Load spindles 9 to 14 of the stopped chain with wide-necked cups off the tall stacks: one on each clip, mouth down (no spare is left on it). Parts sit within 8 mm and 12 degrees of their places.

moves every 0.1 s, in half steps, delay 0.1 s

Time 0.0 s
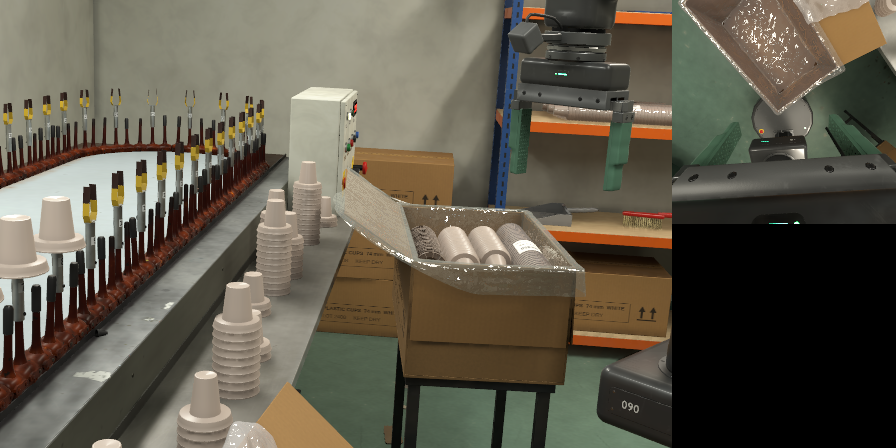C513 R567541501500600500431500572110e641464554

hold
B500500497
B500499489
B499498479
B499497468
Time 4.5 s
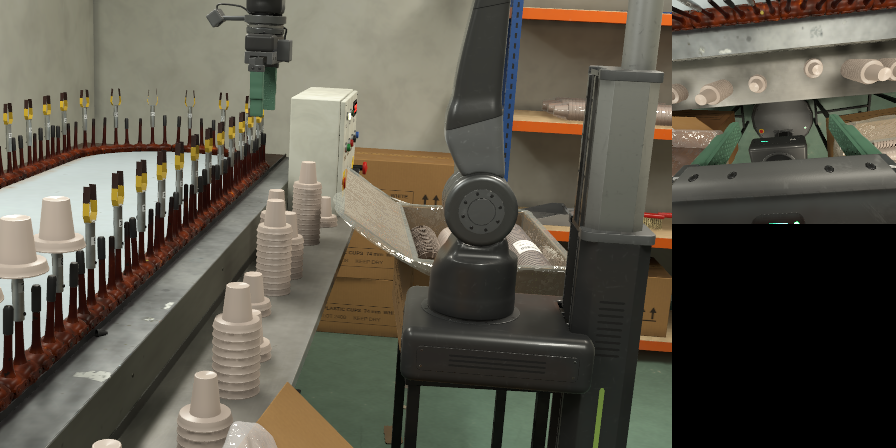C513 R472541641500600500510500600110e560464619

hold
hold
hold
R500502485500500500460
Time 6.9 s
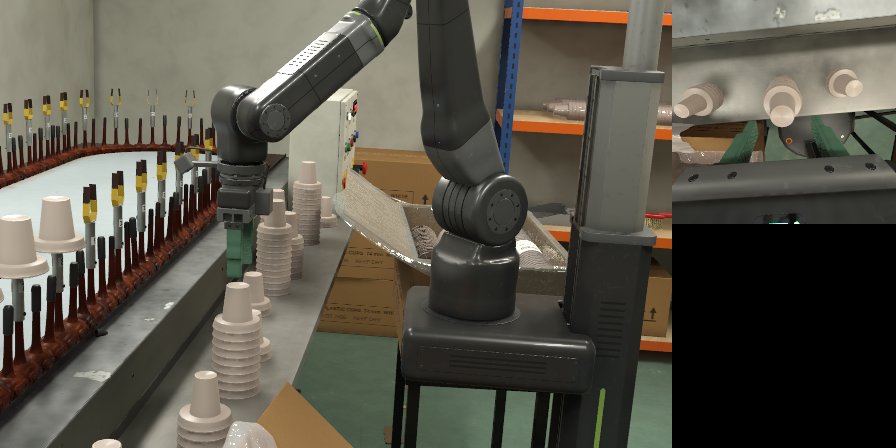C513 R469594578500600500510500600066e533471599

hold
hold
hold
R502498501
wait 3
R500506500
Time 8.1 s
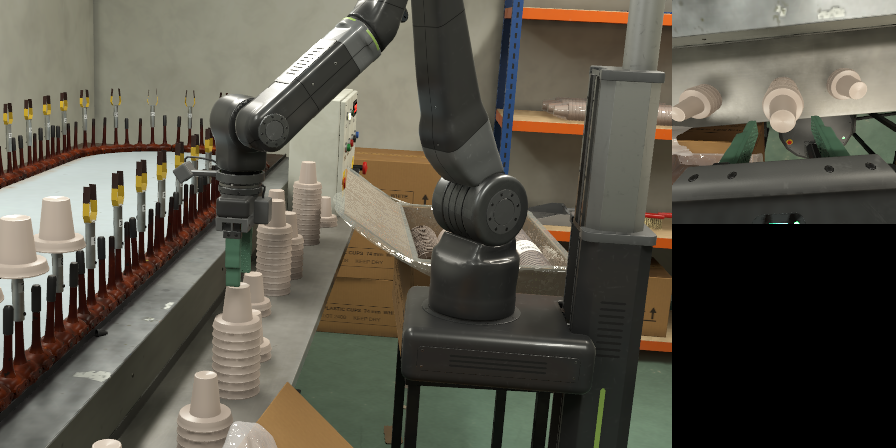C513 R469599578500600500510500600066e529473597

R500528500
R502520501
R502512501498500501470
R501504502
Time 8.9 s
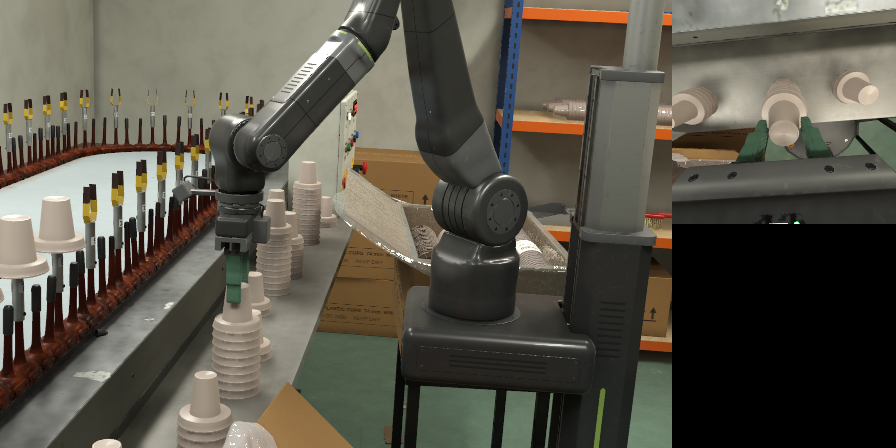C513 R469604578500600500510500600038e525474595

hold
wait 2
R501484502
R501468502
R502442501
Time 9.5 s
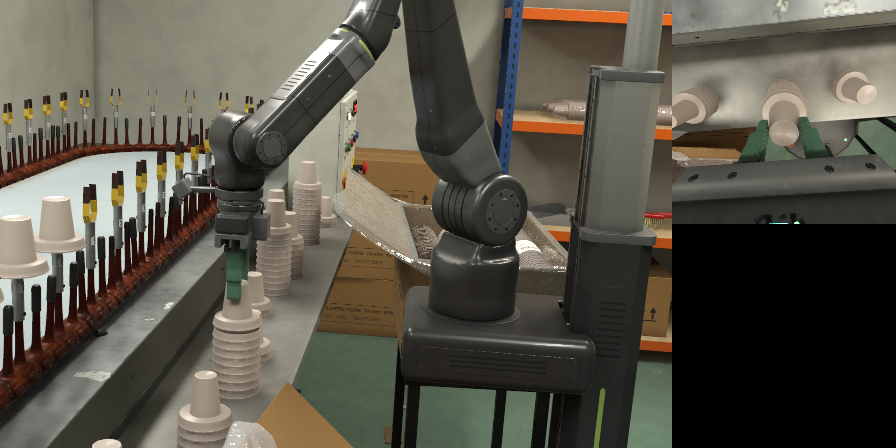C513 R469601578500600500510500600037e528473596

R501420502500500500495
R494406500
R483404499
R468406499
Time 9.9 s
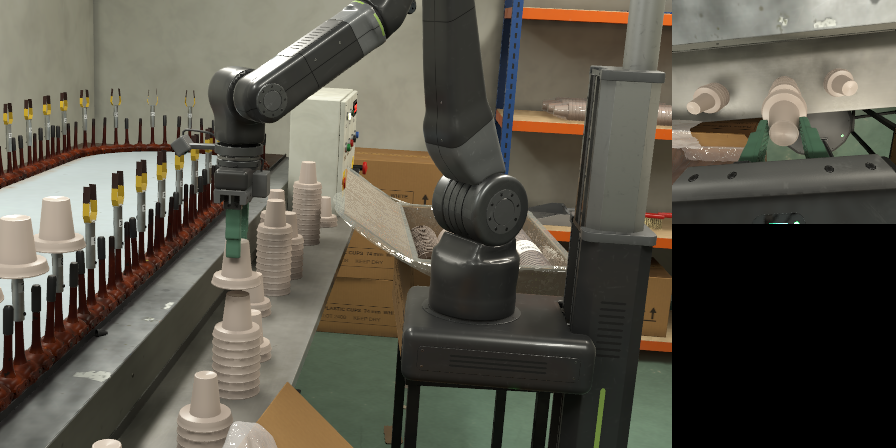C513 R467582578500600500510500600036e538469603

R456410498
R443418496
R434426494
R427432494
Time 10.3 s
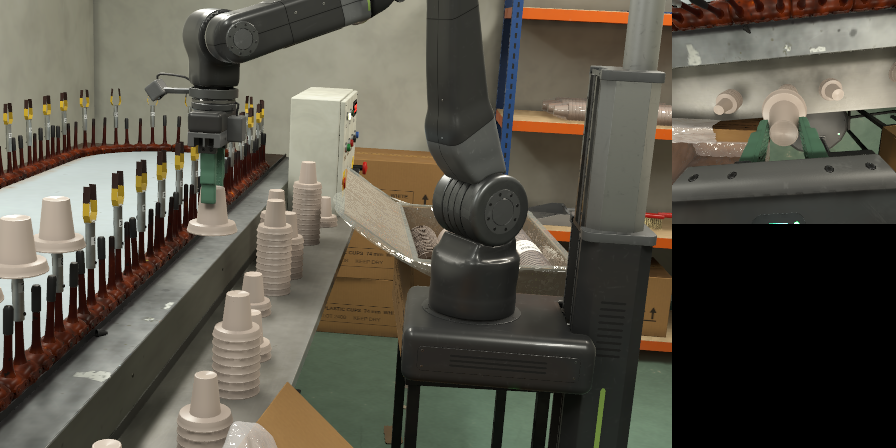C513 R455563577500600500510500600036e536469604

R422436496
R417444495
R415448494
R412454492
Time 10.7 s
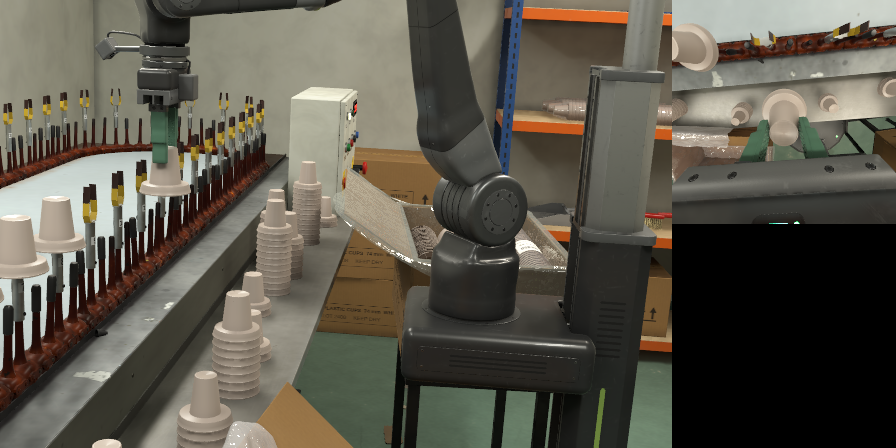C513 R437550575501600500510500600036e524474600

R413460494
R417472495501500502500
R430482495
R453496497
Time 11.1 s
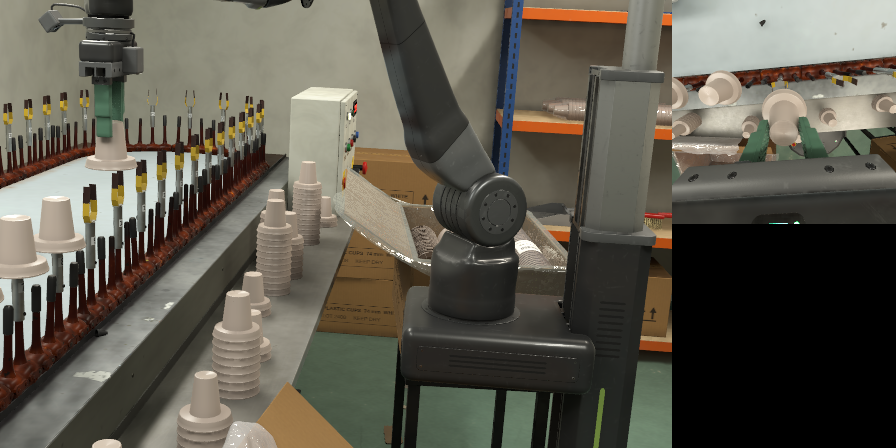C513 R419544574500600500510500600036e509482595

R475504499
R490502501
R499500502
hold
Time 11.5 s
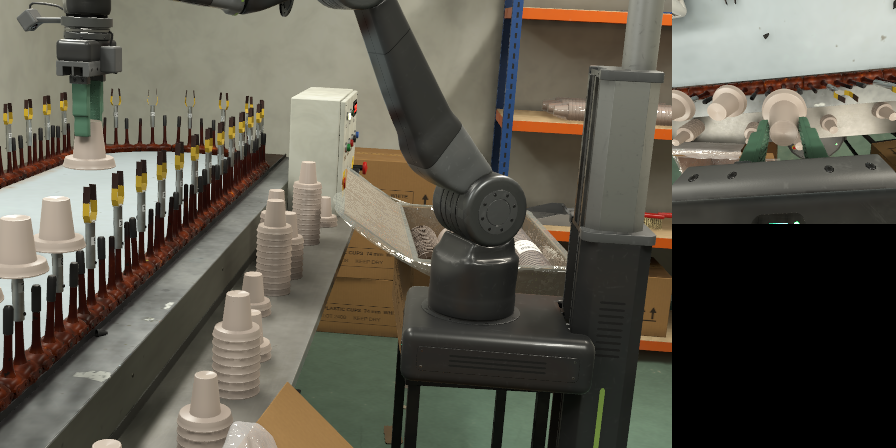C513 R415545574500600500510500600036e506484594

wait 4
R504496501
hold
R502498501
hold
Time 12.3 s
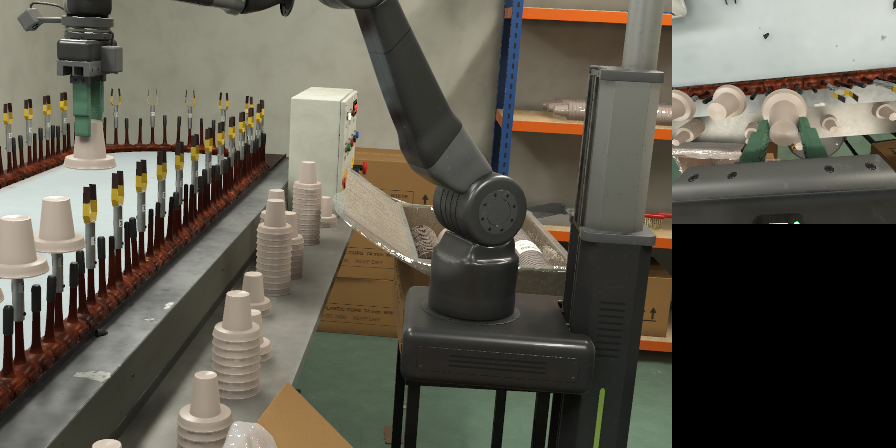C513 R415545574500600500510500600036e506484594

hold
R502508501
R502520501
R501538502
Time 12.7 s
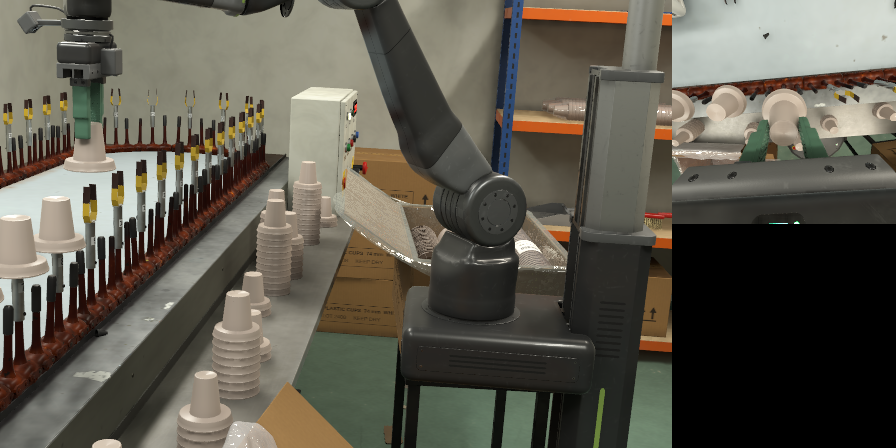C513 R415547574500600500510500600036e506485594

R500554500
R502560501
R502558501
R502550501
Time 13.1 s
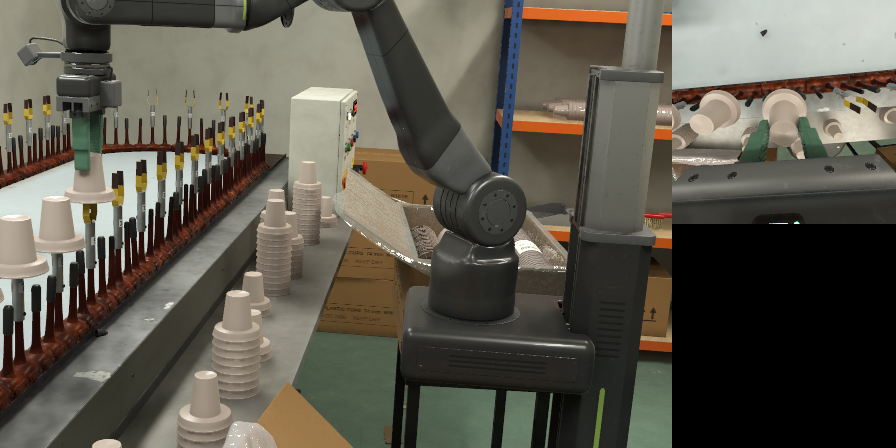C513 R415560573500600500510500600036e504486594

R502540501
R502526501
R502516501500500500530
R502508501
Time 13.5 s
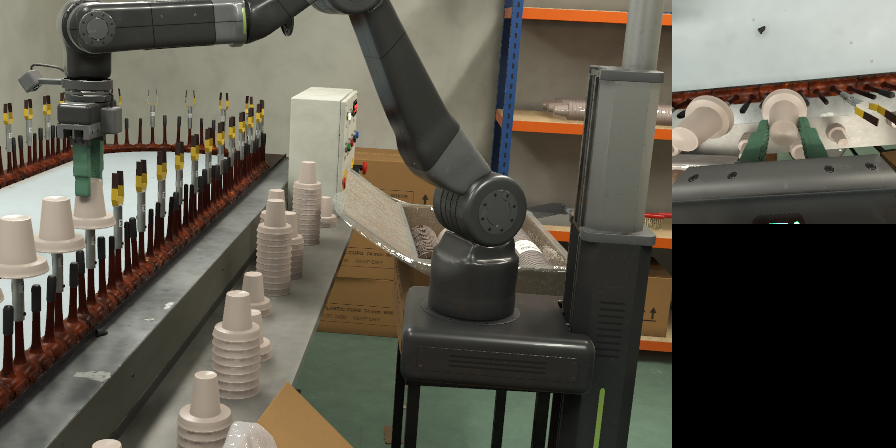C513 R415567573500600500510500600036e503487593

hold
hold
hold
hold
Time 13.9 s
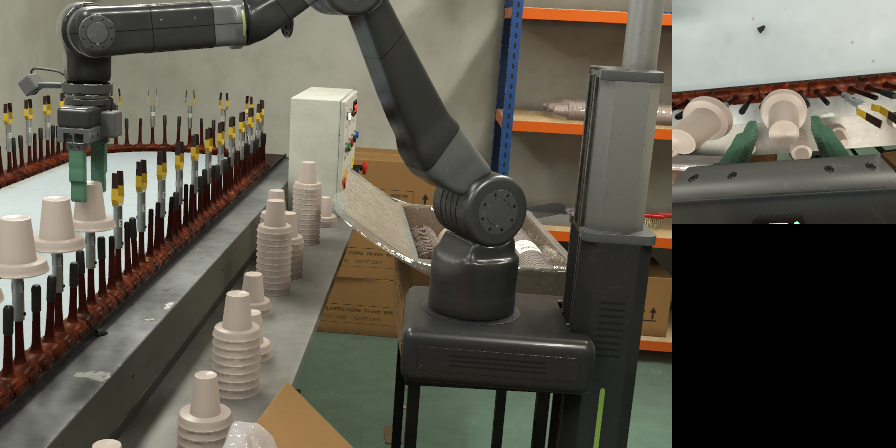C513 R415567573500600500510500600066e503487593

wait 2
R502484501
R509472502
R542476500
R577492498
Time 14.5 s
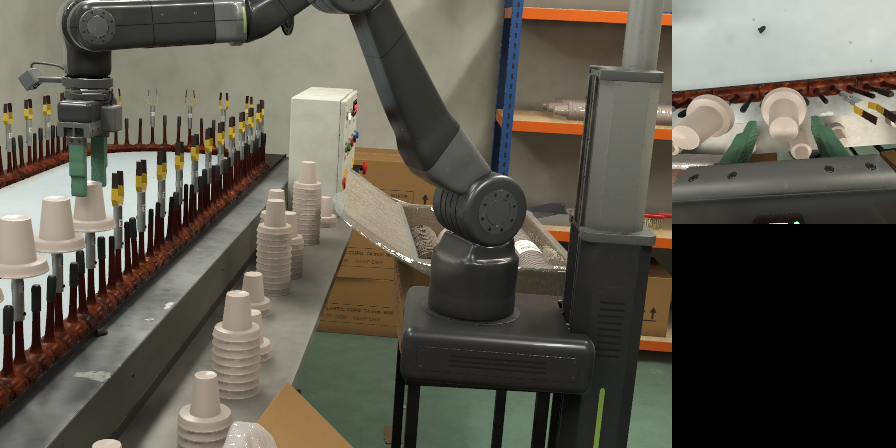C513 R416564573500600500510500599066e507484594

R598508500
R601522504
R600534506
R594546508
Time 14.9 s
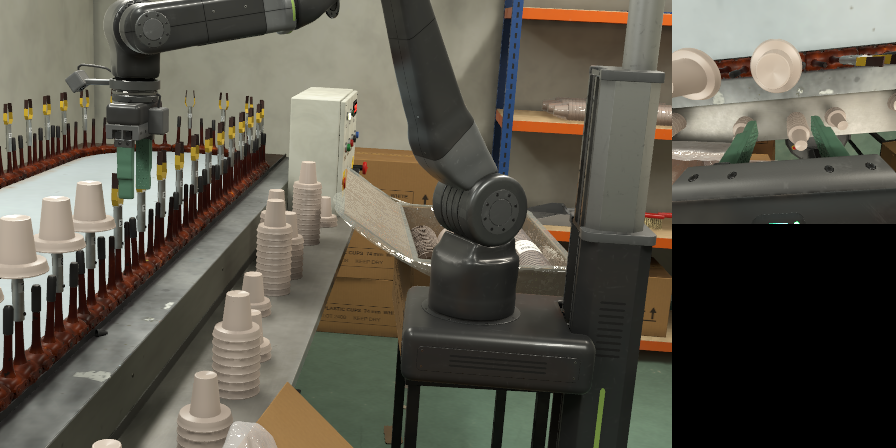C513 R437567573500600500510500599066e522475598

R591554511
R585560513
R579568514
R573572514
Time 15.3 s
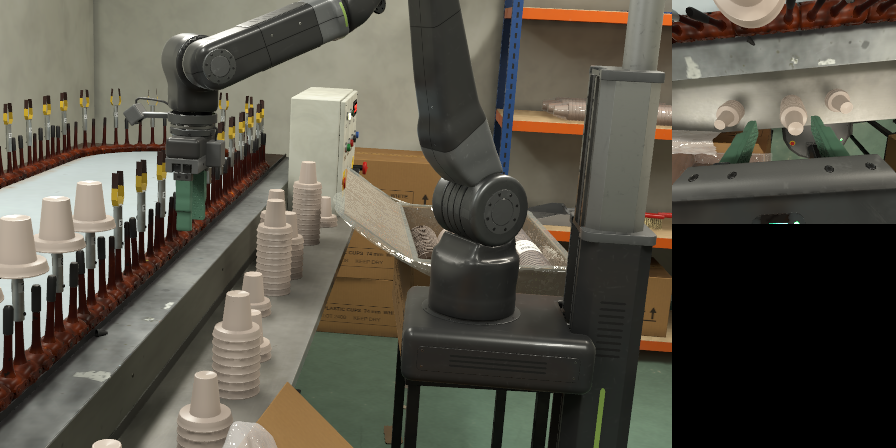C513 R456580575500600500510500600066e531471600

R560568514
R547560511
R529546508
R516530504
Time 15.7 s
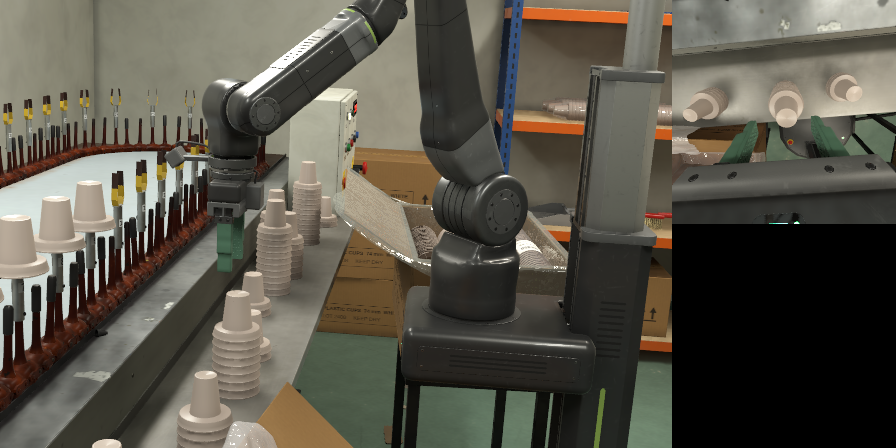C513 R468594578500600500510500600066e531471598

R507516502
hold
hold
R501498502
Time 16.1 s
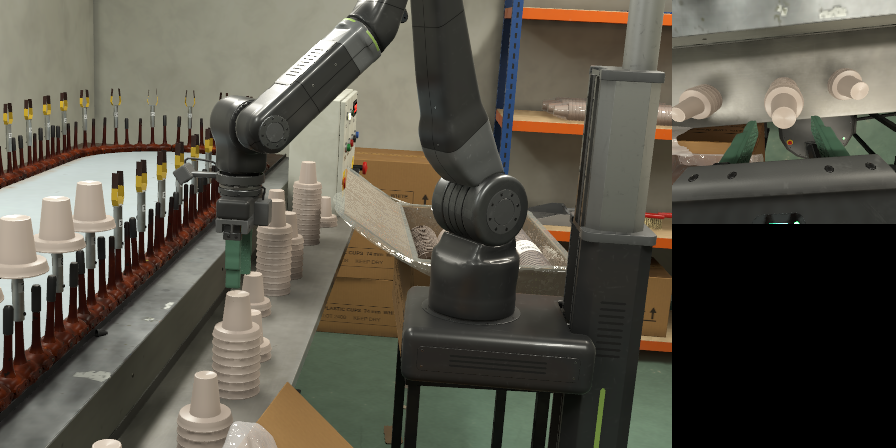C513 R469597578500600500510500600066e530472597

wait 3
R498500501
hold
hold
R502498501
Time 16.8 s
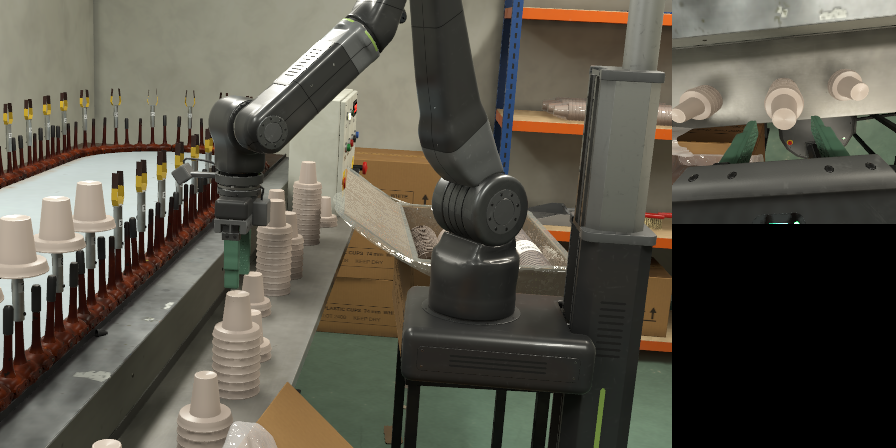C513 R469597578500600500510500600066e530472597

hold
R502506501
R502518501
R501530502
R501540502
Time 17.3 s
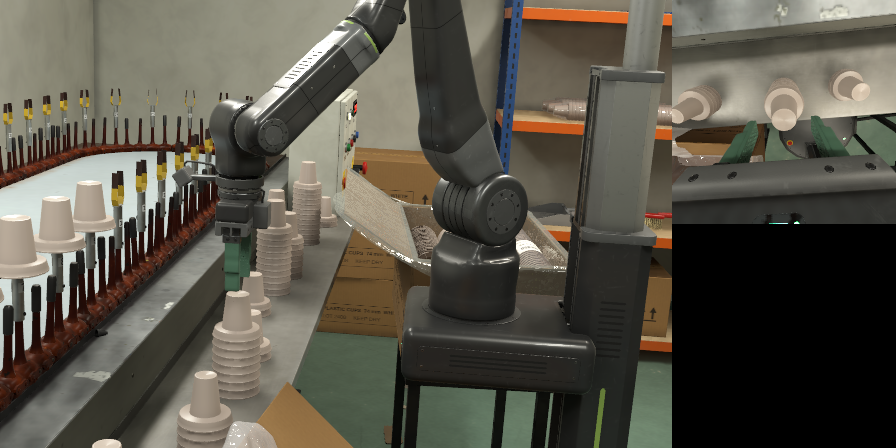C513 R469600578500600500510500600066e527473596

R502538501
R502526501
R501514502500500500470
R501504502
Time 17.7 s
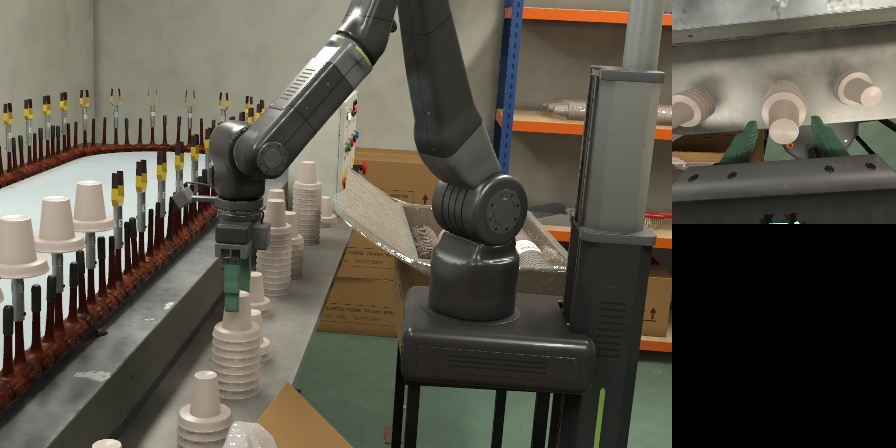C513 R469607578500600500510500600066e523476593

hold
R502496501
hold
hold
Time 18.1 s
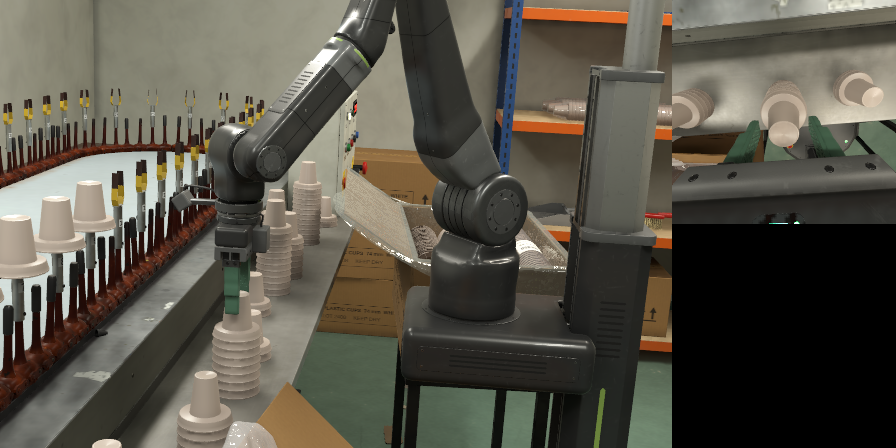C513 R469607578500600500510500600039e523475593

hold
hold
hold
R501484502
R501466502
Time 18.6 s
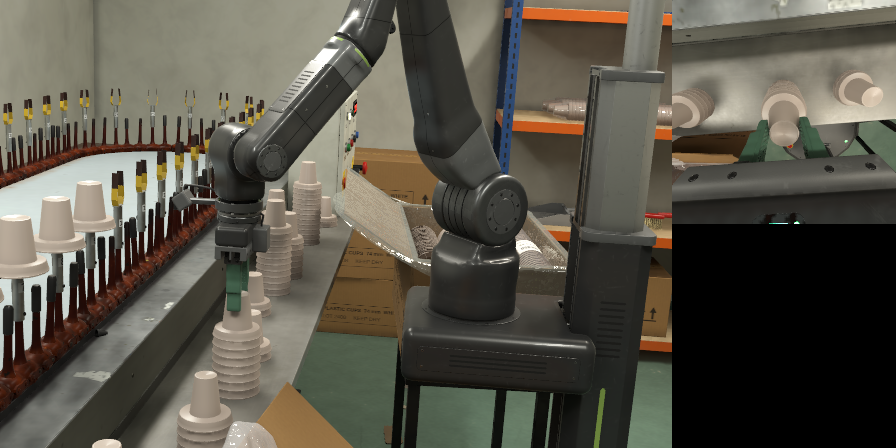C513 R469606578500600500510500600037e524475594

R502438501
R501416502500500500495
R490404509
R481402520
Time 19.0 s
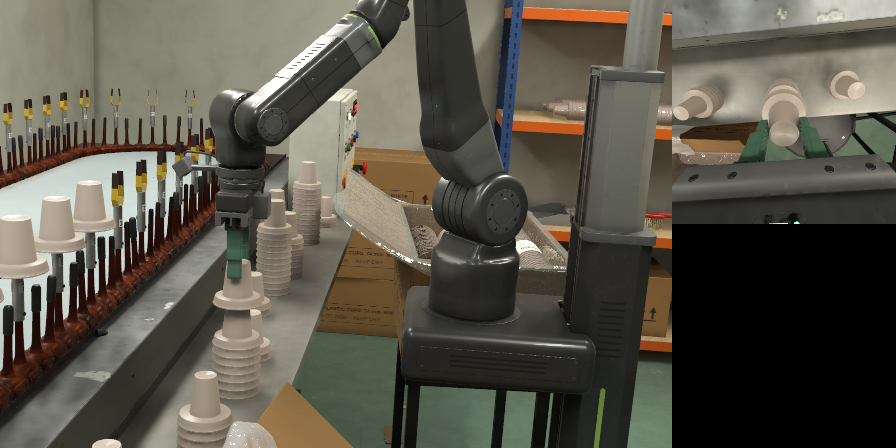C513 R468590579500600500510500600037e534470601

R469404528
R460408533500500500500
R452414537
R449418538
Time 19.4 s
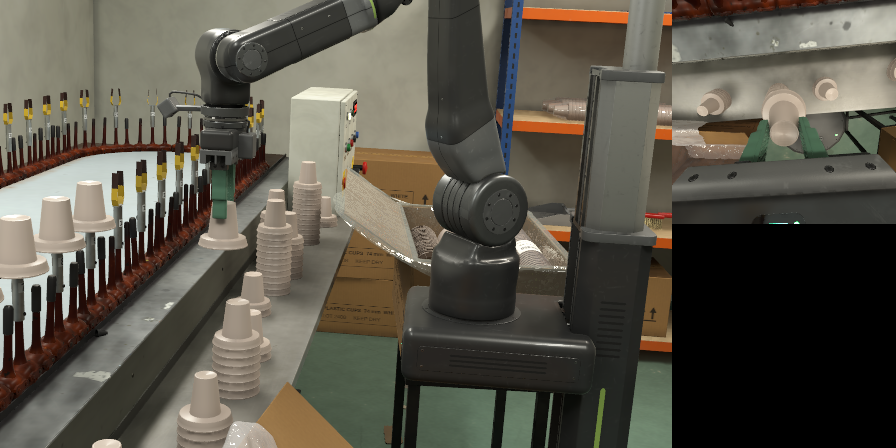C513 R460569585500600500510500600036e539468607

R443422540
R437428541
R429436542
R423444541
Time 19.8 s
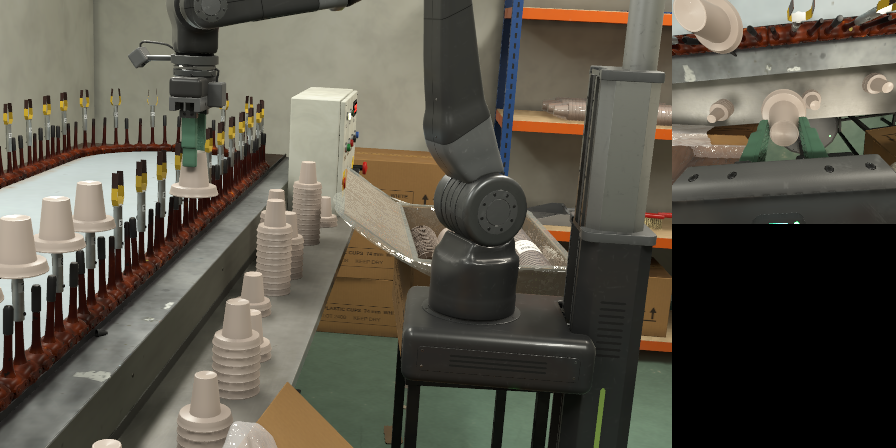C513 R446553594500600500510500600036e533469608

R413458538
R410470535
R414488527
R426502519
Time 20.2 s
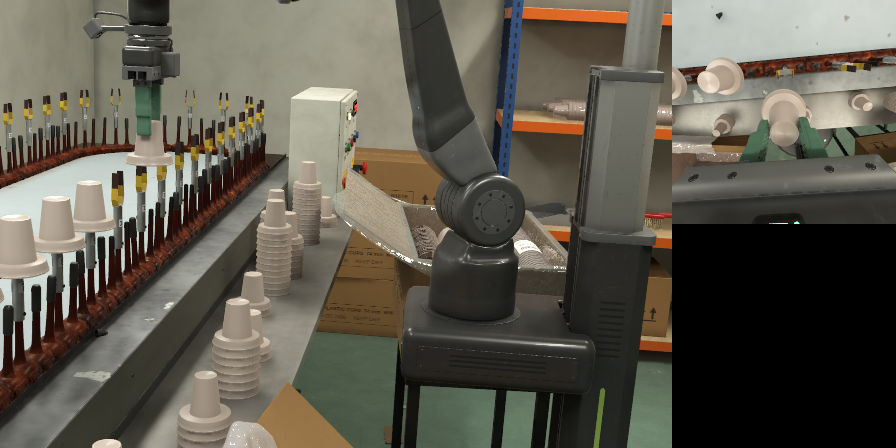C513 R426547602501600500510500600036e518475608

R447508511
R469506507
R488502503
R498500501
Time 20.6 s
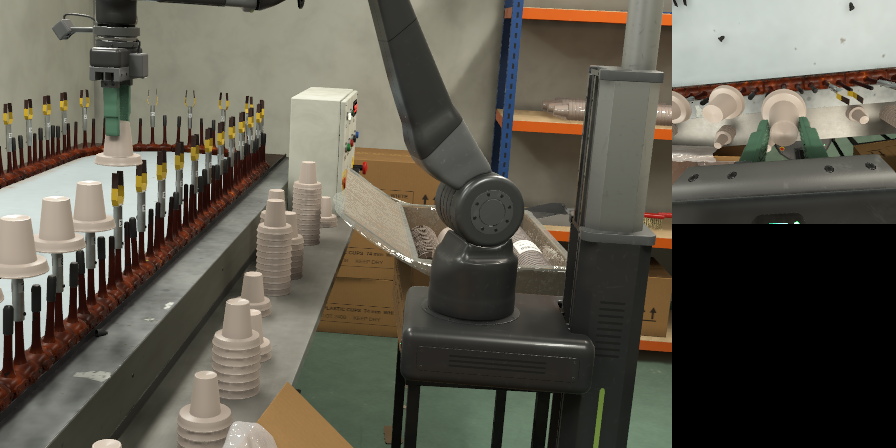C513 R418548603500600500510500600036e510479607

hold
hold
R502500501
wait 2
R504498501
hold
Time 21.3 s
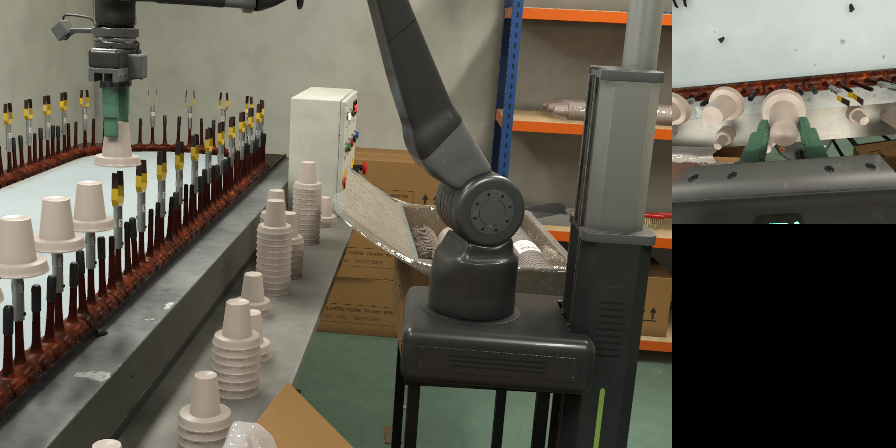C513 R418549603500600500510500600036e510479607

hold
hold
R502512499
R502528499
R502546501
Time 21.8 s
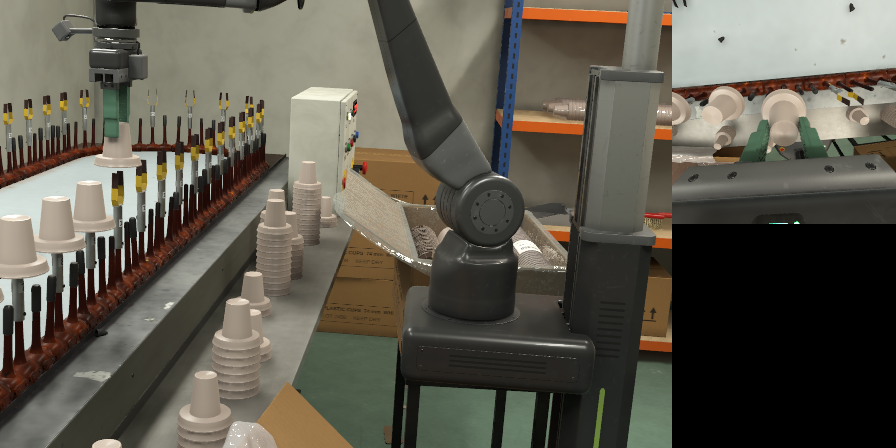C513 R418550603500600500510500600036e510479607

R502558501
R502560501
R502550501
R502534501
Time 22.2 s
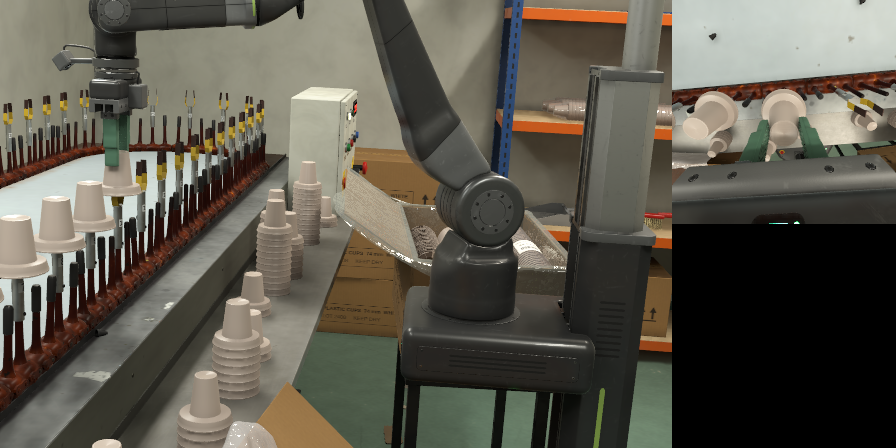C513 R418563603500600500510500600036e507481606

R502520501500500500530
R502510499
R502504499
hold
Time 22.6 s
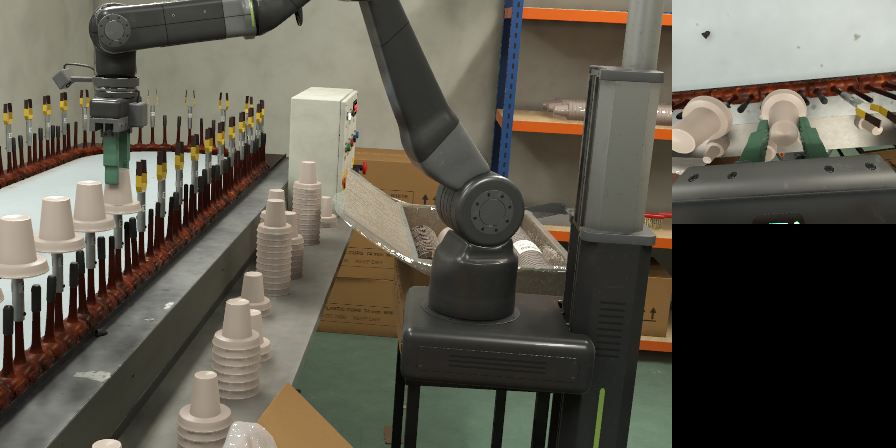C513 R418567603500600500510500600049e506481606

hold
R502498501
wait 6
R502496501
hold
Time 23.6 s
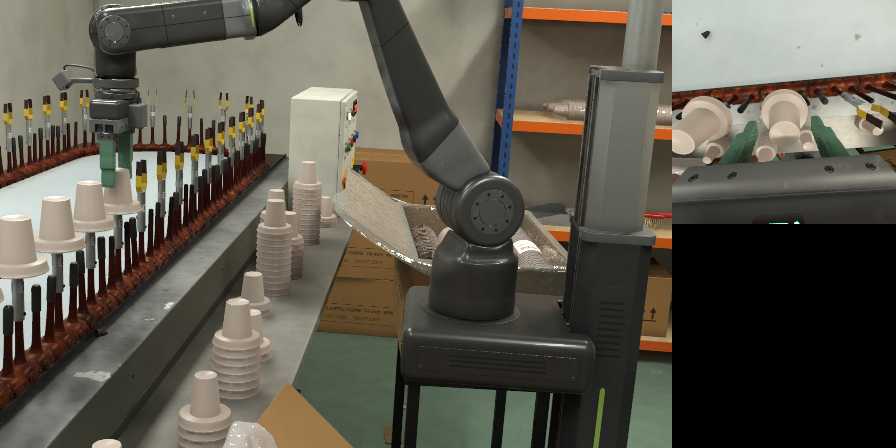C513 R418567603500600500510500600066e506481606

hold
hold
R502486499
R506474500
R536472496
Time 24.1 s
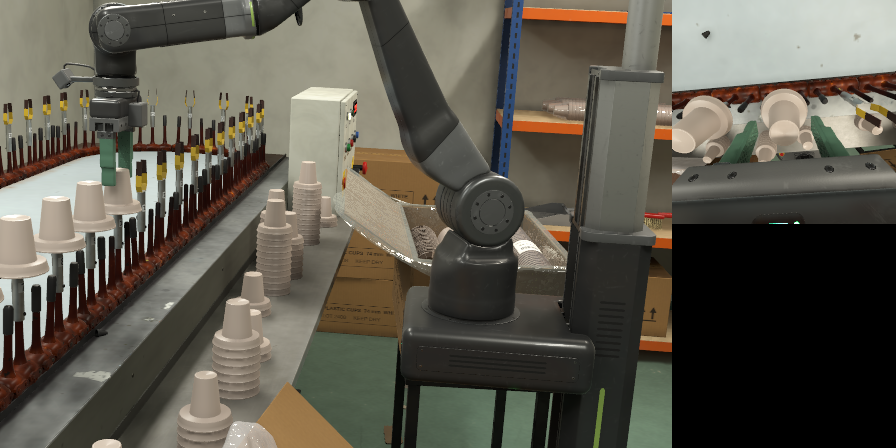C513 R418565603500600500510500600066e508481606

R568480489
R588494479
R592512473
R589530468
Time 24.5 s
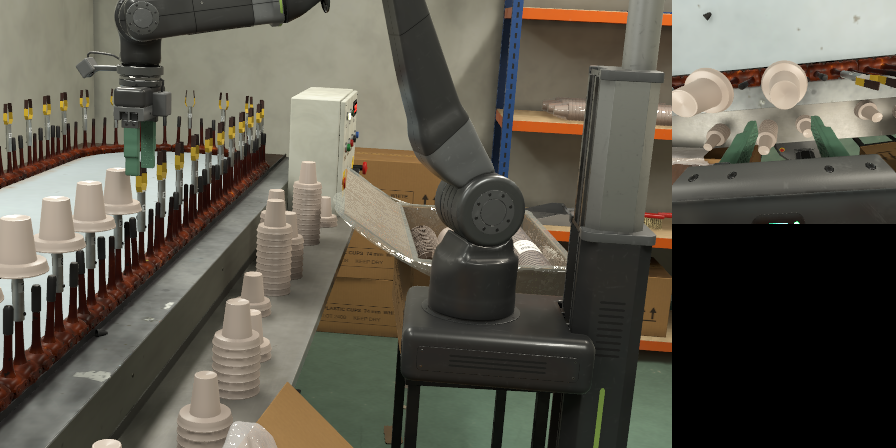C513 R433563600500600500510500600066e522473607

R584540465
R577550463
R572556460
R565562460
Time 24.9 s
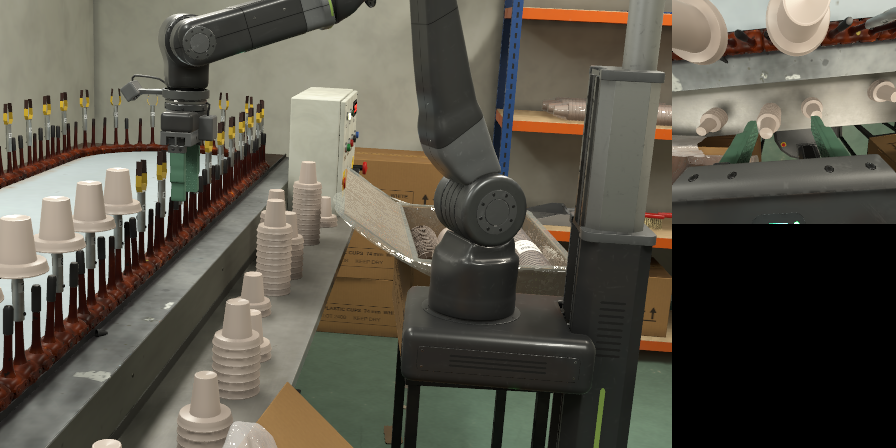C513 R450573592500600500510500600066e531470605

R562566461
R558570462
R552572464
R541568469
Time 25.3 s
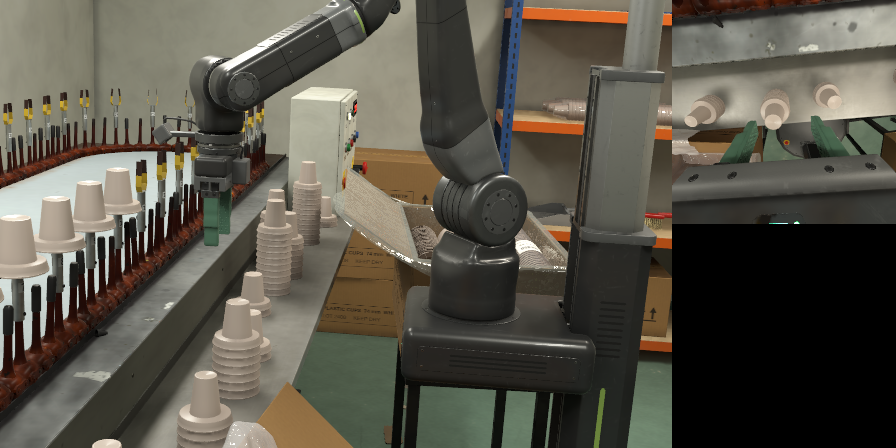C513 R463588583500600501510499600066e531471601

R531558476
R520542484
R510528493
R506514498
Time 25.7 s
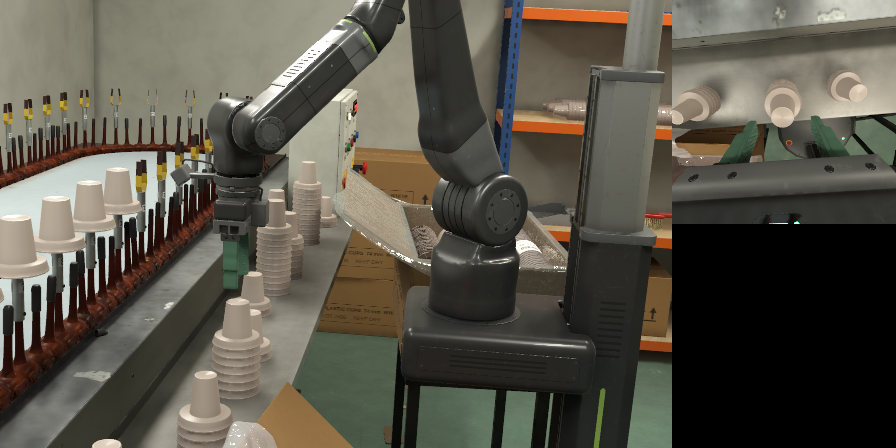C513 R469600578500600500510499600066e528473596

hold
hold
hold
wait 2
R499498502
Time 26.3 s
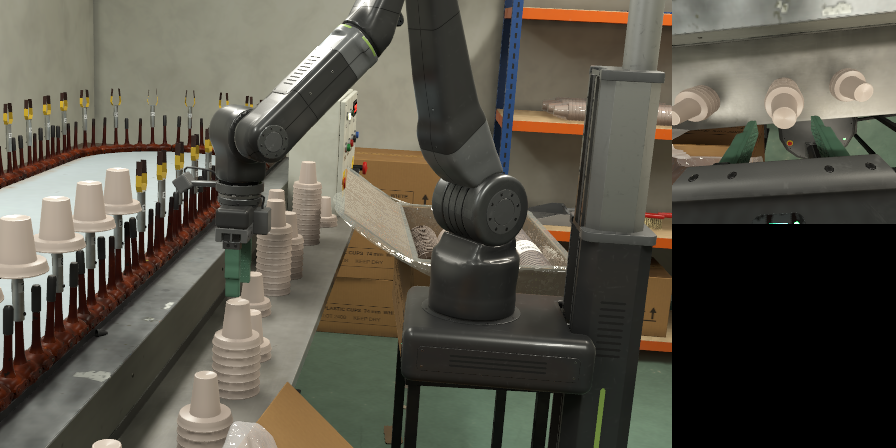C513 R469601578500600500510500600066e528473596

hold
hold
hold
R502512499
R502526499
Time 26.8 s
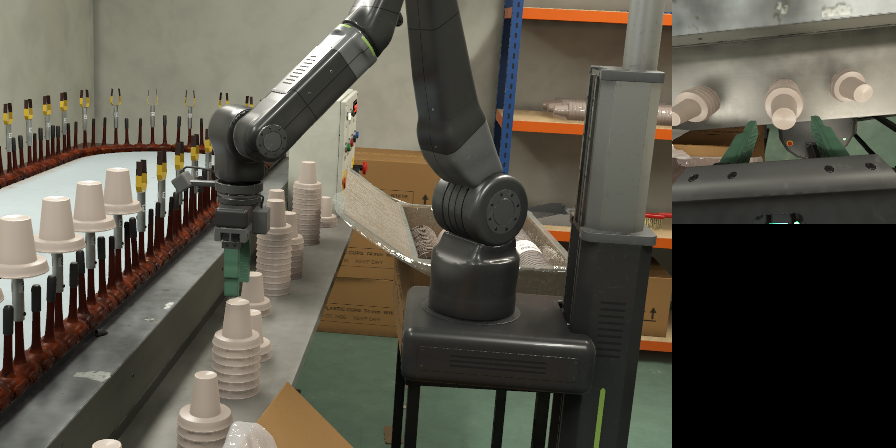C513 R469601578500600500510500600066e527473596

R502536501
R501540502
R501534502
R502522501500500500470
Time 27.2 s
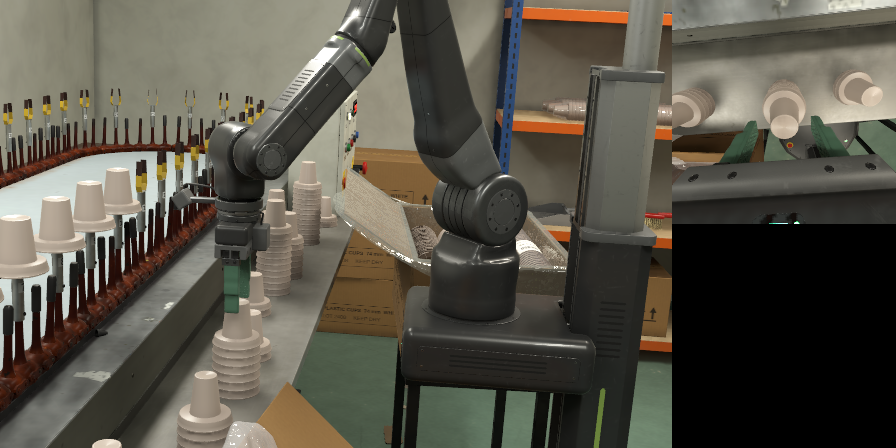C513 R469609578500600500510500600066e521477592

hold
hold
R501496502
hold
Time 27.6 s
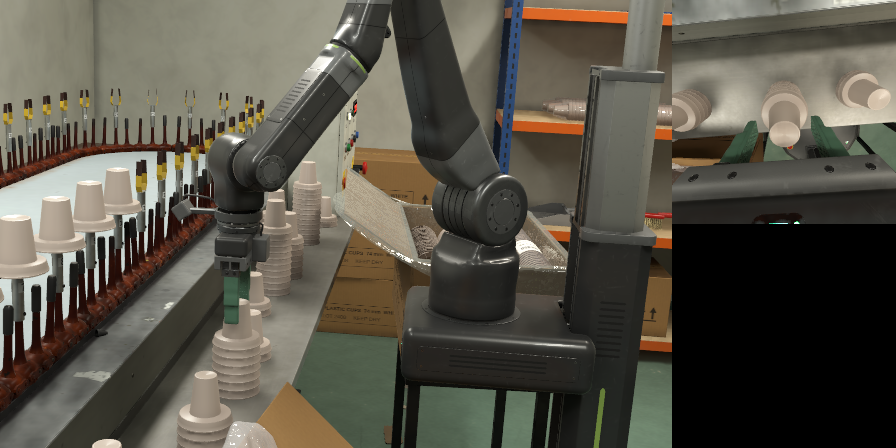C513 R469611578500600500510500600051e521477592

hold
hold
hold
hold
R502484501
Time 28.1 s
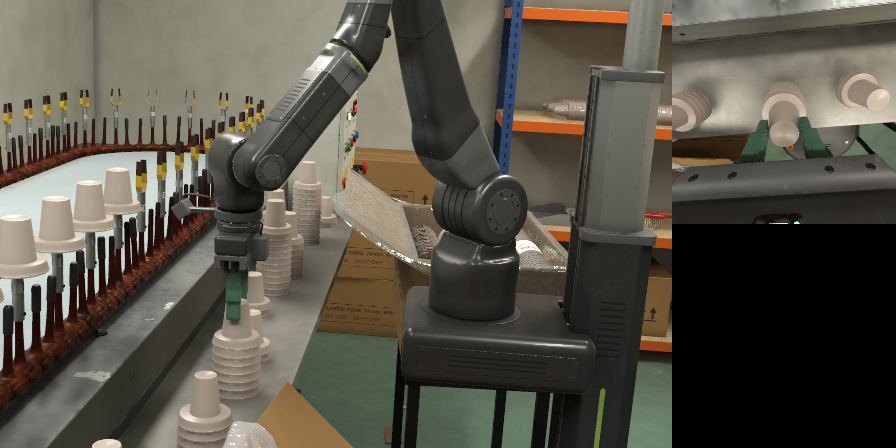C513 R469611578500600500510500600037e521477592

R502464501
R501436502
R499414504500500500495
R492402515
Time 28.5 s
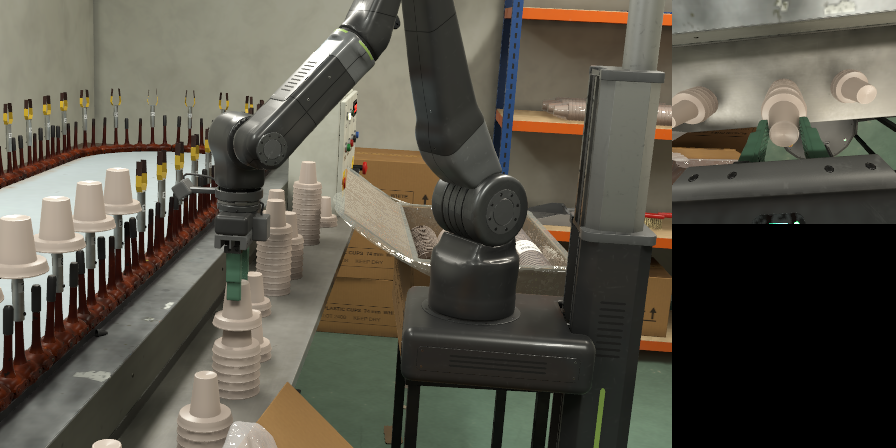C513 R469598578500600500510500600037e529472597

R482402530
R471410544
R464416554500500500500
R457422560
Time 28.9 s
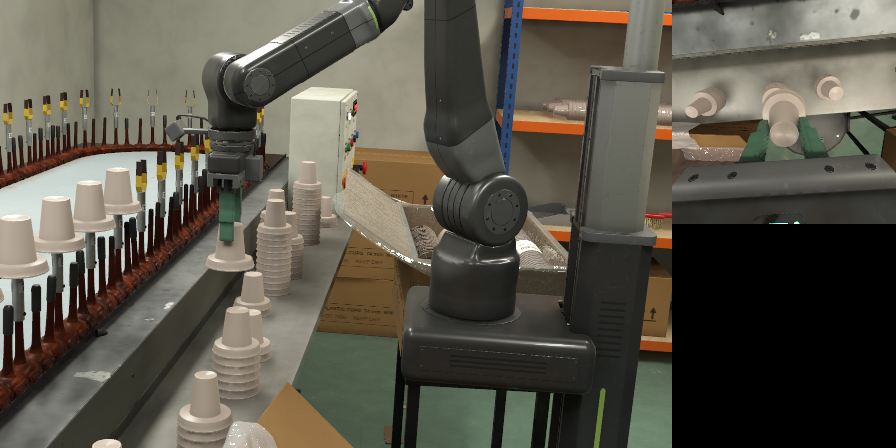C513 R463578587500600500510500600036e538468606

R455428565
R453434568
R450436571
R448440571
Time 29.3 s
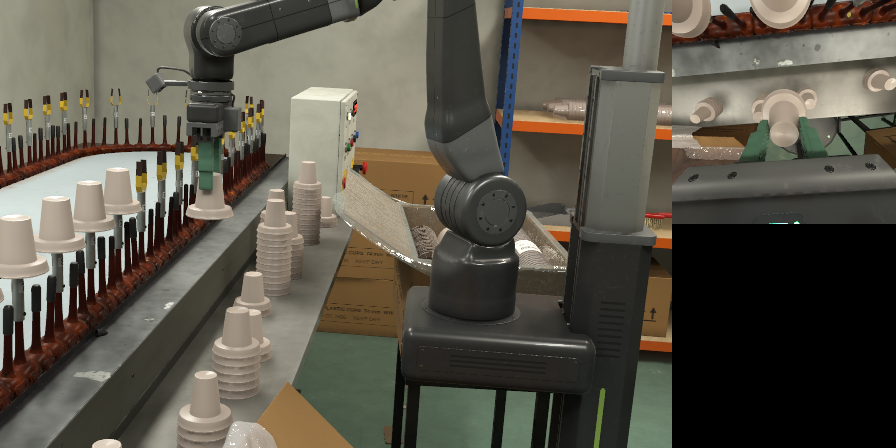C513 R452563601500600500510500600036e537468611

R444444573
R442448573
R440454574
R436460575
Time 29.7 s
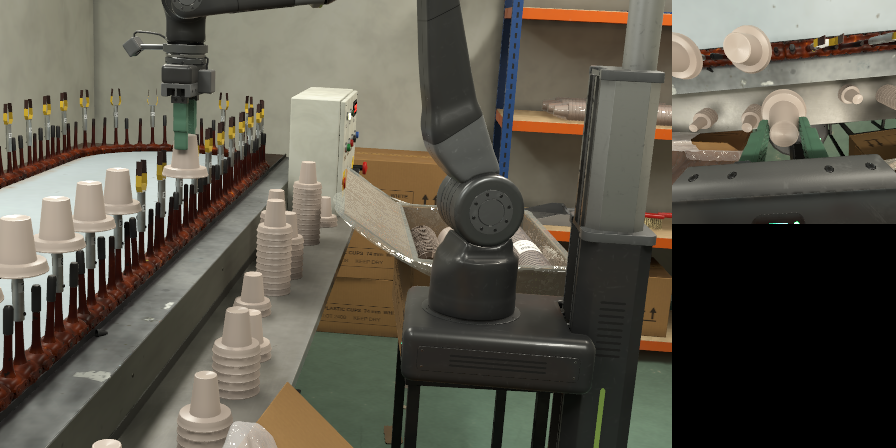C513 R440551617501600500510500600036e529470614

R433466572
R435480563
R439494549
R455504530
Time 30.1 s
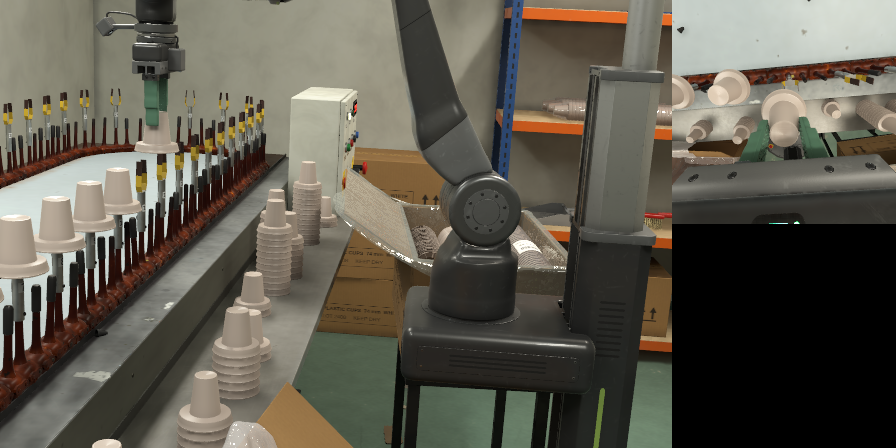C513 R425547631501600500510500600036e515476617

R471510515
R488506503
hold
hold
